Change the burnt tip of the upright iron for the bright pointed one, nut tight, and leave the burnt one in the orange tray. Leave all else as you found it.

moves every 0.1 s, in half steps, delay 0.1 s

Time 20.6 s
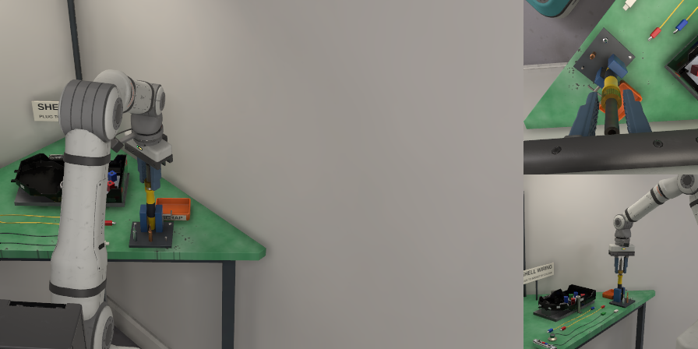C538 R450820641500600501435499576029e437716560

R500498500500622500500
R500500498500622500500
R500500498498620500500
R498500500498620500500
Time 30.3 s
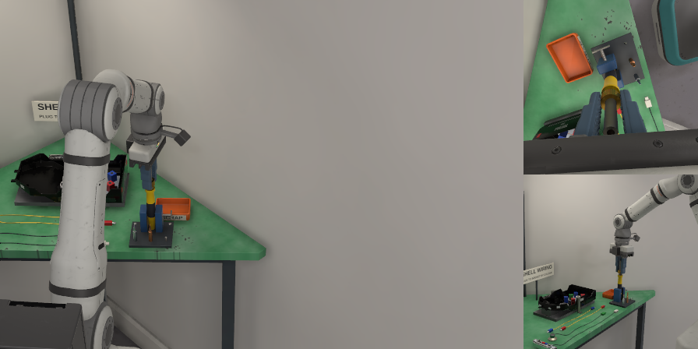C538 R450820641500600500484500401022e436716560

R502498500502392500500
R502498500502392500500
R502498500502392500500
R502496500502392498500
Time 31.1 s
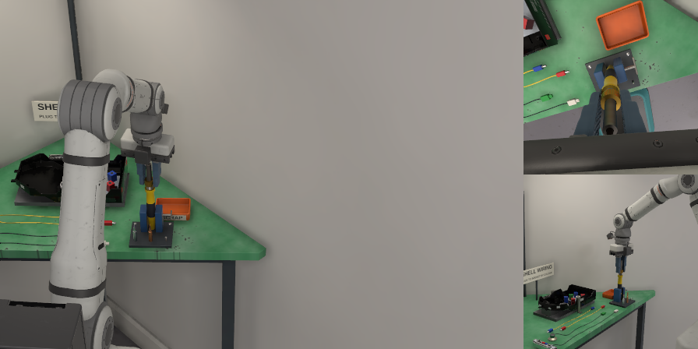C538 R450819641500600501599500488022e436715560

R502500500500400500500
R500500498500436498500
hold
R502500500500496500500
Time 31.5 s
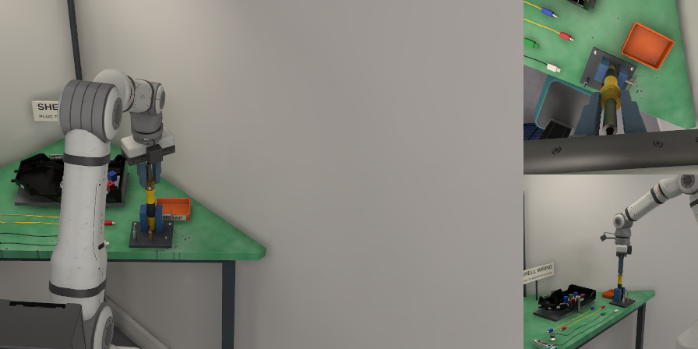C538 R450819640500600500585500553022e436715560

hold
hold
hold
R502502500500502500510
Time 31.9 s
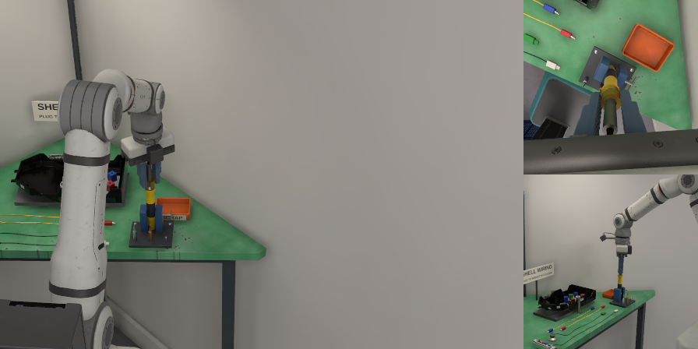C538 R450819641500600500584500554022e436716560

R502502500500502500508
hold
hold
R498498500502502500496
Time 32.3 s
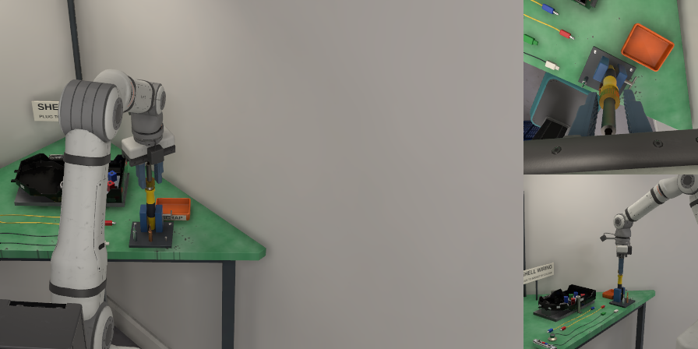C538 R450820641500600500584500554030e437716560

R498494500506516502500
R498486500513534507500
R500480500521552510500
R500474502525564508500
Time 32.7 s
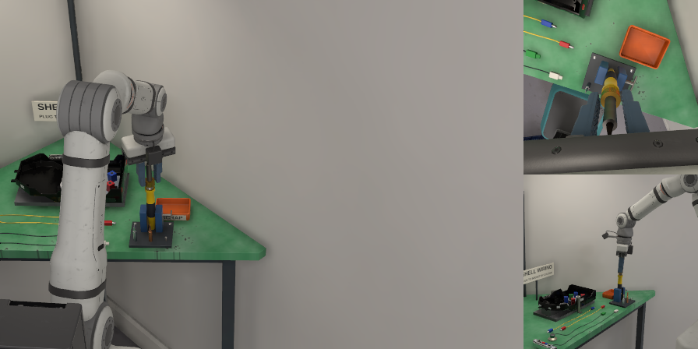C538 R450818641497600508592500538026e437714557

R500476502524556506500
R500482502518542503474
R502492502510522501500
hold
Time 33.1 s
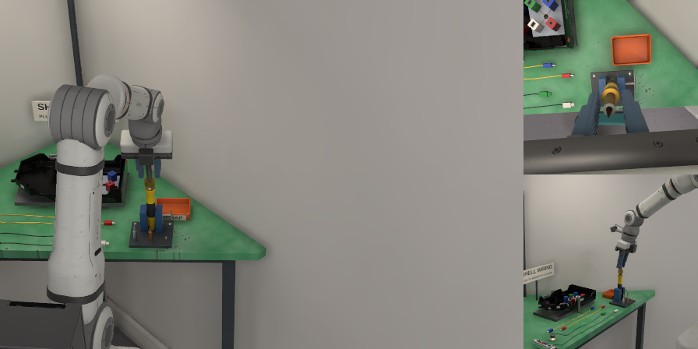C538 R450813641499597524600500502021e435711548

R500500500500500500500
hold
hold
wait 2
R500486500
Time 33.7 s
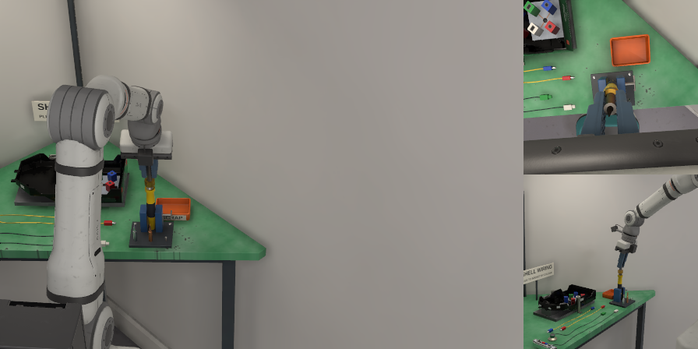C538 R450813641500597525600500501012e435710547

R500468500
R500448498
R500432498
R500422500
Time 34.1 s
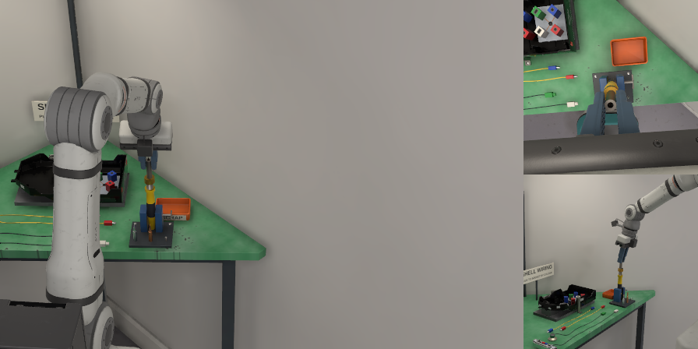C538 R450805641500597525600500501013e434709544

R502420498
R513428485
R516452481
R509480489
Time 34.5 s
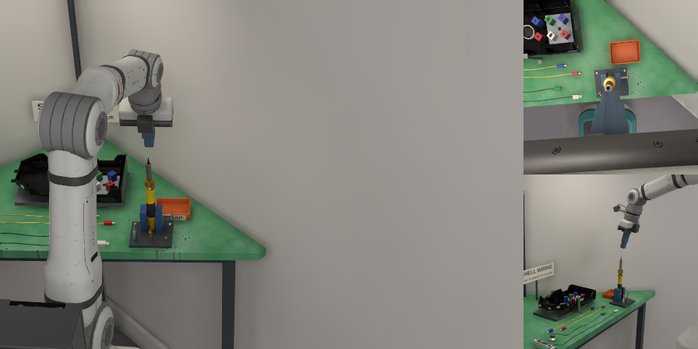C538 R452789639500597525600500501000e434708538

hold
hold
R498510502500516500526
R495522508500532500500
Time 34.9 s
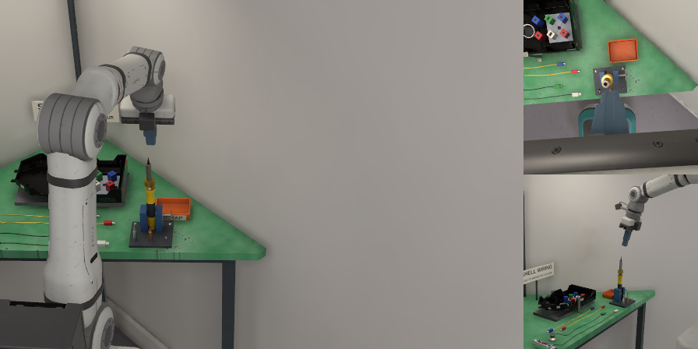C538 R452788638500597525600500500000e433707536

R491534511500542500500
R493538511500546500500
R493546508500538500500
R496556506500528500500
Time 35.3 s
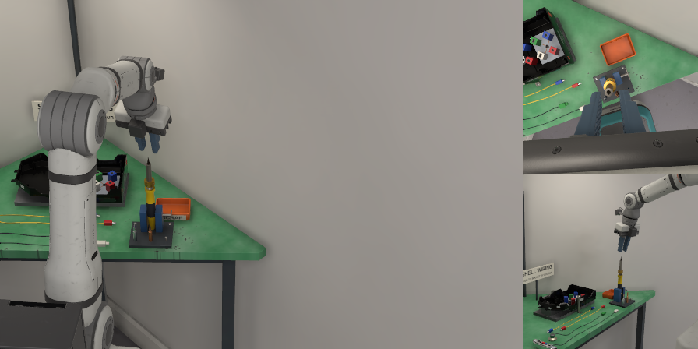C538 R451796641507597524595500469025e433708539

R498560502500514500500
R500558500500504500500
R500552500
R500546498500500500474
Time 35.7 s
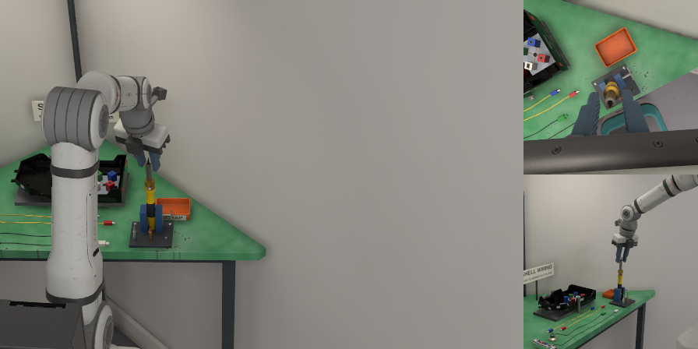C538 R450808641510597523592500460026e433709545

R500526498
hold
hold
hold
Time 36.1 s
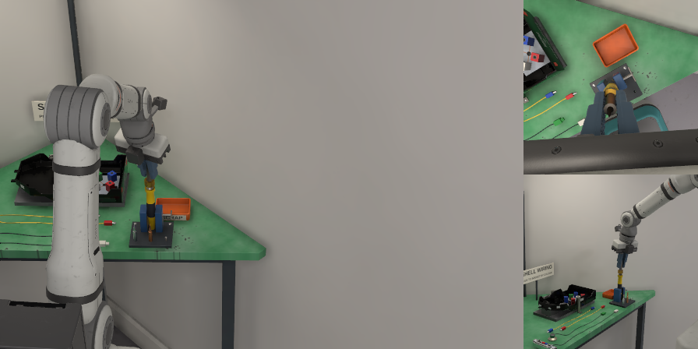C538 R450813641509597523592500461012e433710548

hold
R500500500
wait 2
R500492500
R500486500500498500500
R500488500500484500500
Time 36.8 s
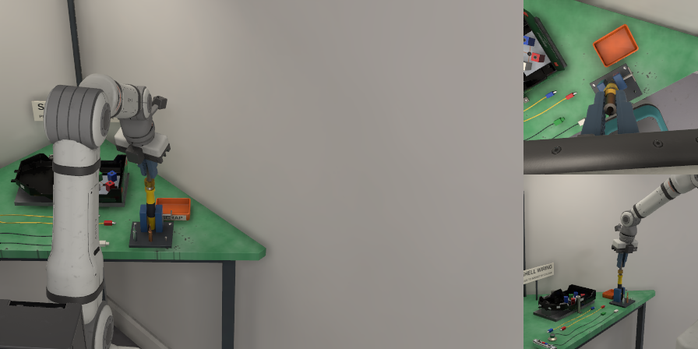C538 R450812641509597523592500461012e433710547

R500492500500470500500
R500492500502464500500
R500492500502462500500
R500498498500462500500
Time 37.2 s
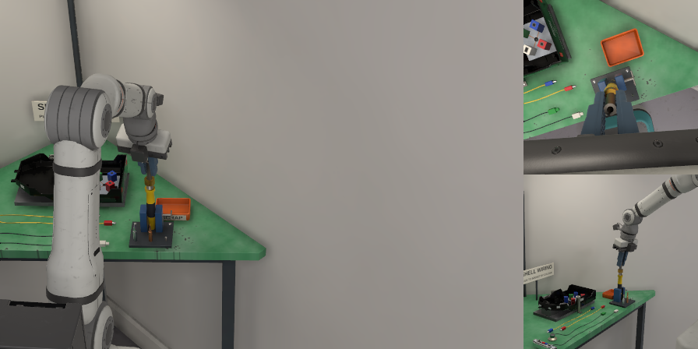C538 R450811641504597524598500481012e434710547

R500500500500466498500
R500500500500480498500
hold
hold
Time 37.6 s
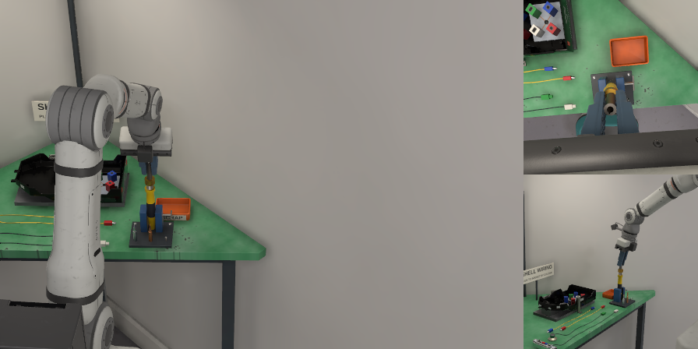C538 R450811641500597525600500501012e435710546

R500484500
R500466500
R500440498
R500424500
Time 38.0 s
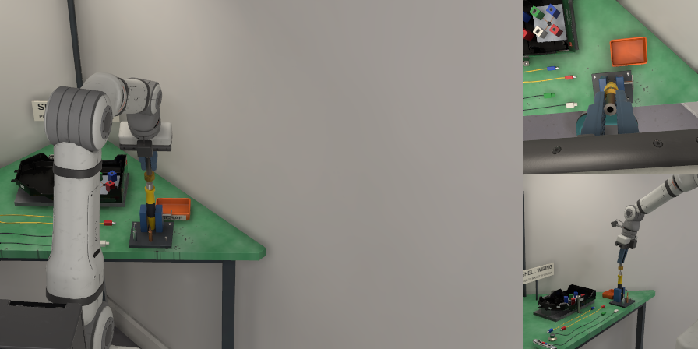C538 R450806641500597525600500501012e434709545

R502414498
R507416490
R527440468
R544476445
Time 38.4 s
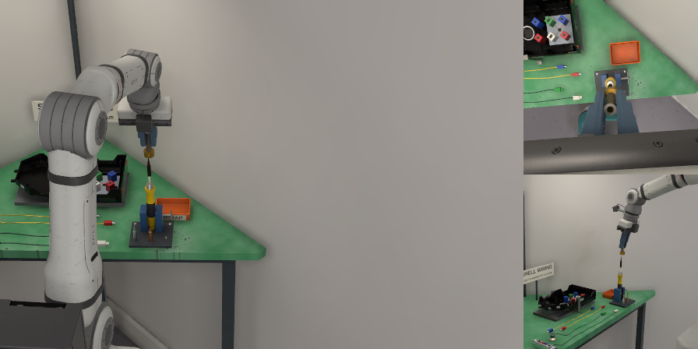C538 R451789640500597525600499501012e433708538

R542530449
R529574468
R513602487
R504610494
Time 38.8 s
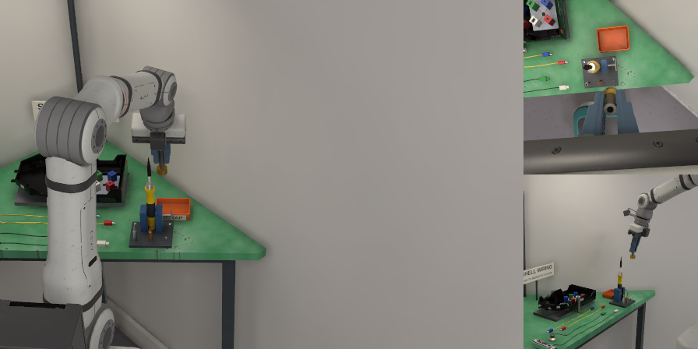C538 R459798631500597525600500501012e434707532

R500612498500500500500
R500612500
R500610500
R500604498
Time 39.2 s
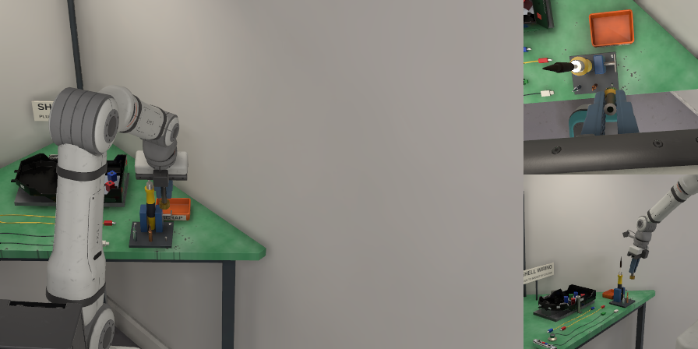C538 R459822630500597524600500501012e437709543

R500586498
R500562500
R500532500
hold
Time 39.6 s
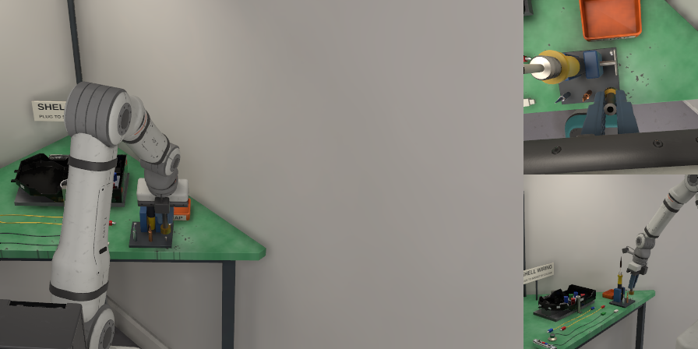C538 R459839630500597524600500501012e441714555

hold
hold
hold
R500514500
R500530500
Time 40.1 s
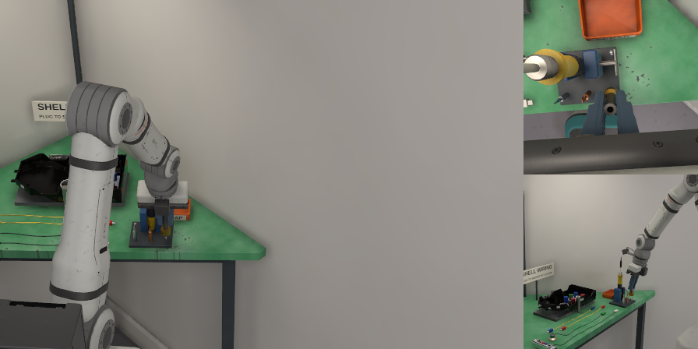C538 R459840630500597525600500501012e441714556

R500540500
R500538500
R500522500
hold
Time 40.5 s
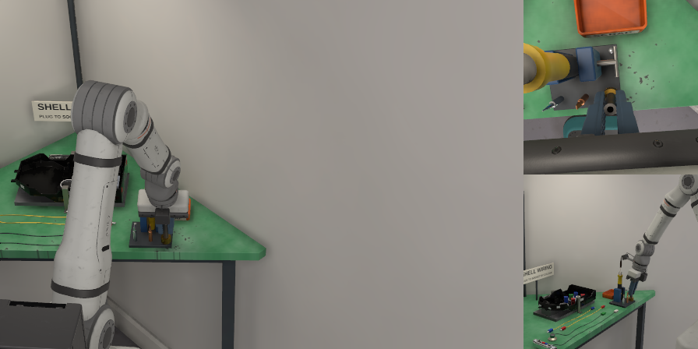C538 R459847630500597525600500501012e443717561

hold
R500500500
hold
R500500500500500500510
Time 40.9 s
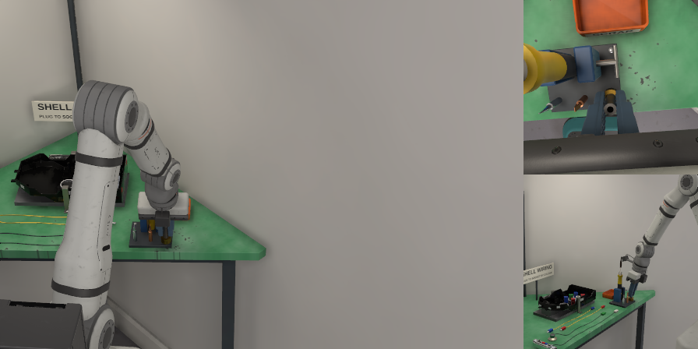C538 R459848630500597525600500501012e443717562

R500498498500500500508
hold
R500500500
R500486500
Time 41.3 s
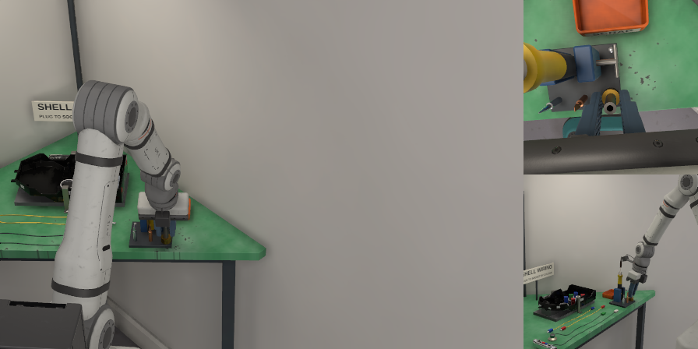C538 R459848630500597525600500501020e443717562

R500456500
R494426500504500500500
R486406501510500501500
R476396502518500499500
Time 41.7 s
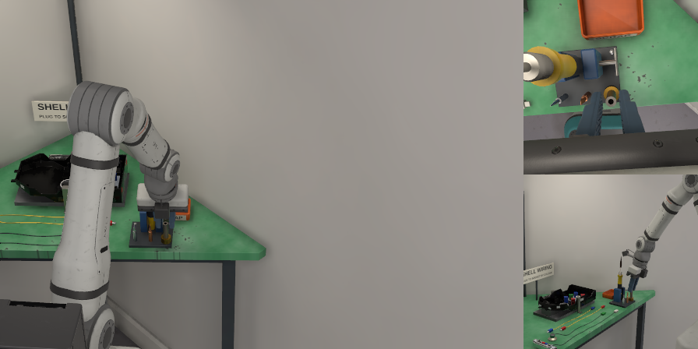C538 R459839630500597526600500501020e441714555

R466392501524500500500
R465402509526500500500
R474422528524500502500
R484450547518500501500
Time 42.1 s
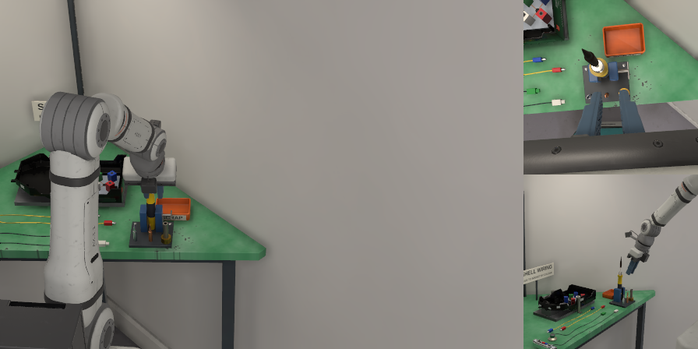C538 R452817631500591541600499501020e434707535

R492474556512500501500
R497492544508500501500
R500498520
hold
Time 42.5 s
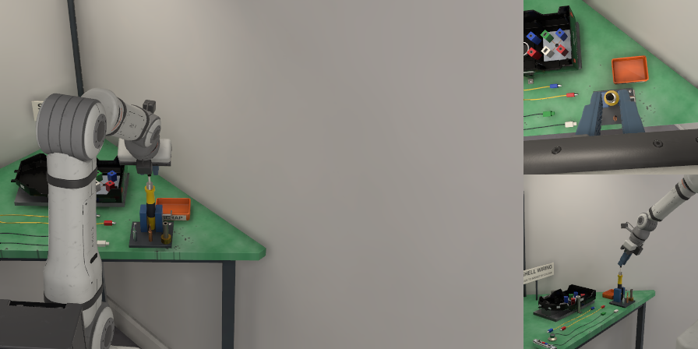C538 R450810641500587550600500501020e434707536

hold
R500500500
R500500500500500500480
hold
hold
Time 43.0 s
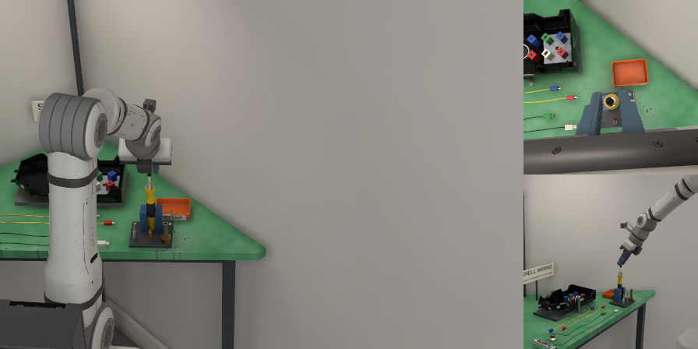C538 R450810641500586550600500501020e434707536

hold
hold
hold
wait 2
R502476500
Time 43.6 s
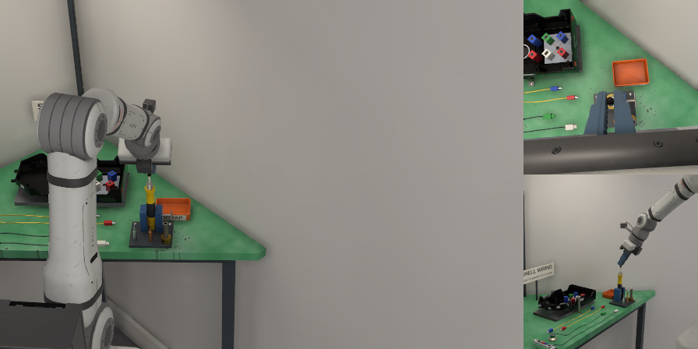C538 R450810641499586550600500501007e434707536

R502452502498502500500
R509444513494512500500
R516454529488524499500
R524474546480538502500
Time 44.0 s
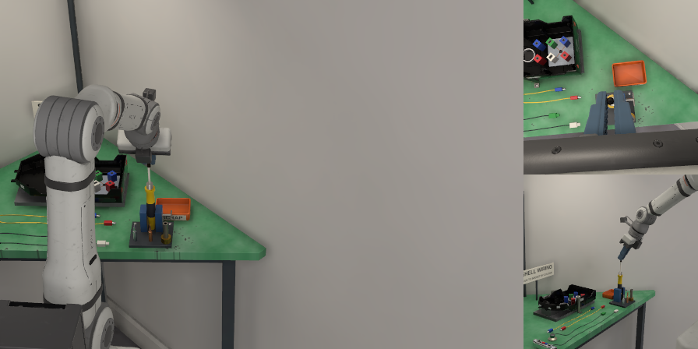C538 R451802642501587549600500497007e433707534

R530494554475550506500
R530512556473556508500
R524526550475556508500
R517554535477552510500
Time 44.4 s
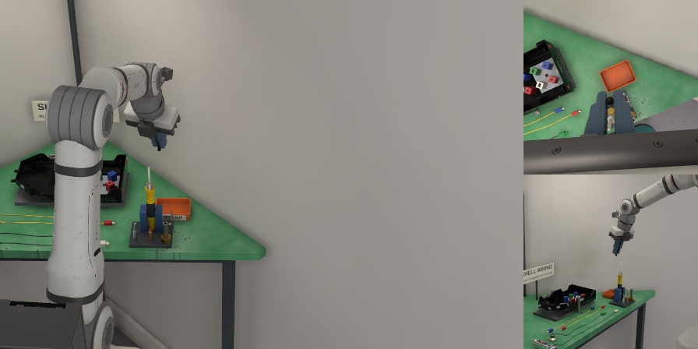C538 R456800653511595530593501464007e435711549

R512582523479550514500
R505600510483544515500
R500610500487538513500
R496612494489536513500
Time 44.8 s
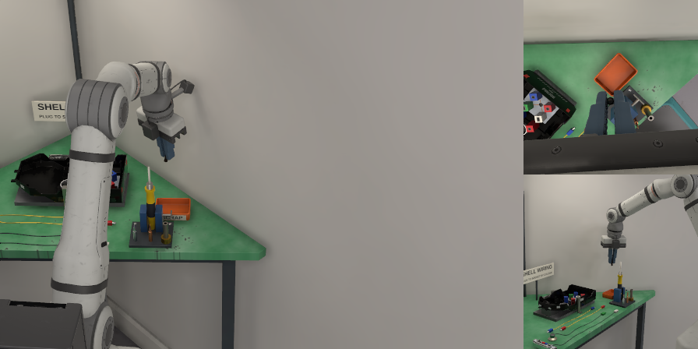C538 R459816659510599510574500432007e438720568

R496608496489534513500
R496588498491528511500
R498562498495520508500
R500530498500510504500
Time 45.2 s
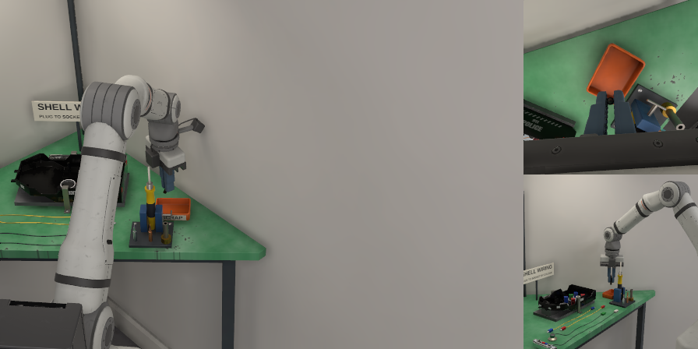C538 R458839658502600501555500416007e442730580

R500508498
R498500498500500500500
hold
R500502500
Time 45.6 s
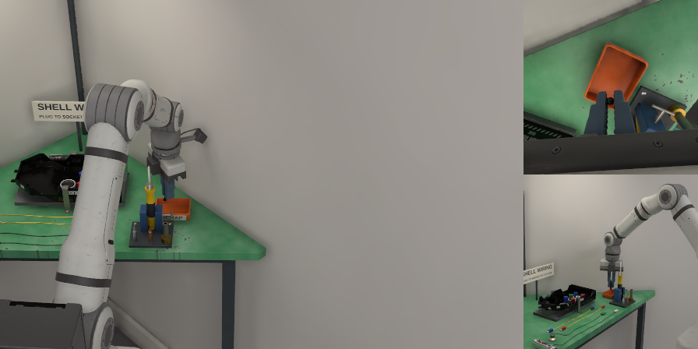C538 R458843658500600500551500414007e443731582

R500516500
R500532500
R500540498
R500536498500500500510
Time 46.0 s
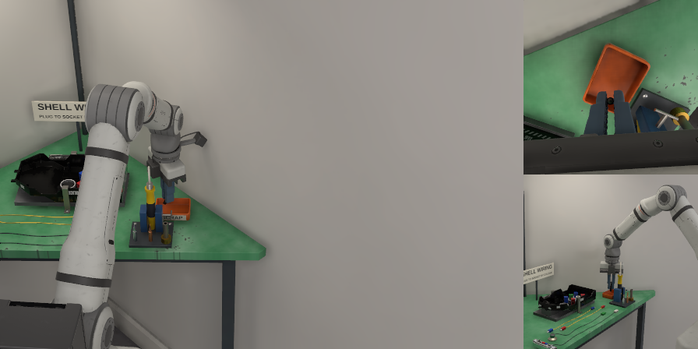C538 R458846658500600500551500414007e443733584

R500522498
hold
hold
hold
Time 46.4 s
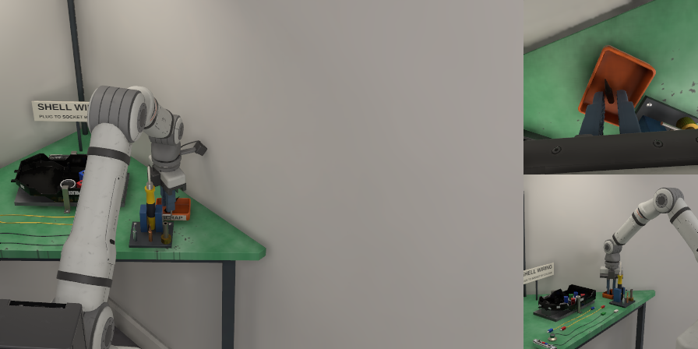C538 R458851657500600500551500414018e443735586

hold
R500494500
R500472500
R500442500
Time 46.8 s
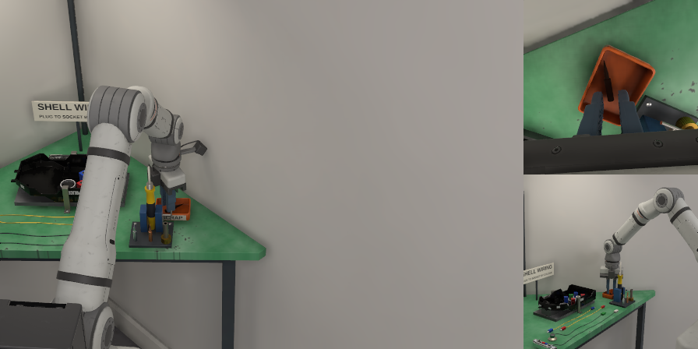C538 R458851657500600500551500414017e443735586

R502412500500494498500
R502392500502488498500
R500384500502484498500
R500382498502482496500
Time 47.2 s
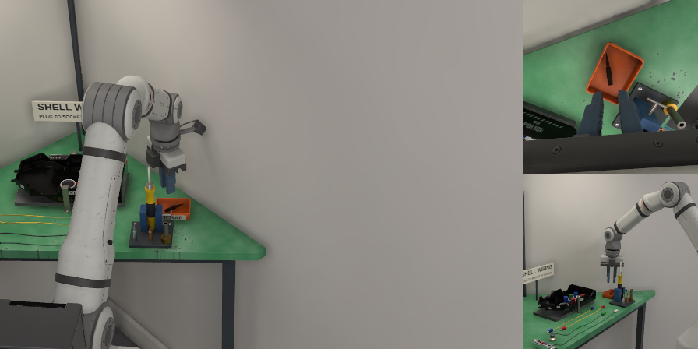C538 R459834658501600501555500416017e442728578

R496384494502478496500
R489390483504472494503
R475412458507458492500
R461440435509446493500
